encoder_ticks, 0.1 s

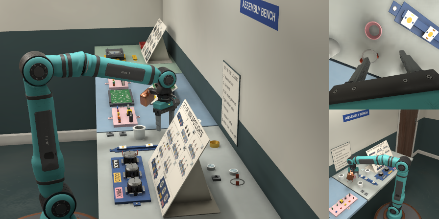R joints -10 -8 113 0 75 -117, 558 88 61, 0 0 -100, -80 -60 0, 76. Base. Camera 118 -1952 858, 20 92 -33, 98 -21 -1
1932,1957,3335,2046,2899,720,76,0,0,2048

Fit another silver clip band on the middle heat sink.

1897,1995,3310,2048,2882,709,76,0,0,2048
